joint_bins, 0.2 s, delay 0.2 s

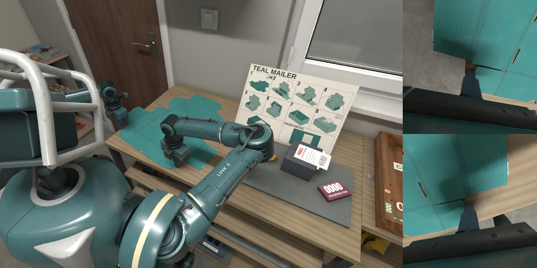R joints 103 26 -106 113 97 -76 100, 379 -58 12, 0 -1 -100, -27 -96 1, 0. L joints 89 56 -91 97 89 -89 25, 480 299 15, 0 1 -100, -26 -96 -1, 0. Torso joints 257. Base. Camera -87 -375 701, 66 30 -69, 39 -92 -2

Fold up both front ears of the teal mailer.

129 137 128 139 126 128 121 0 126 137 129 153 126 128 154 0 128 128 128 128
